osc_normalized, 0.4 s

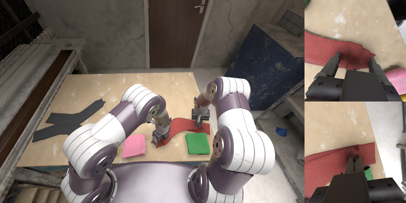R 421 -299 863, -1 -22 -98, -20 -96 21, 6. L 326 -52 839, 0 0 -100, -69 73 0, 79. Base. Head 0 52. Camera 18 -2 1597, 62 0 -79, 0 -100 0

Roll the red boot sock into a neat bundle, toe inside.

[-0.011, -0.054, 0.010, 0.000, 0.000, 0.000, 0.85, 0.004, -0.014, 0.090, 0.000, 0.000, 0.000, -0.67, 0.000, 0.000, 0.000, 0.000, 0.000]
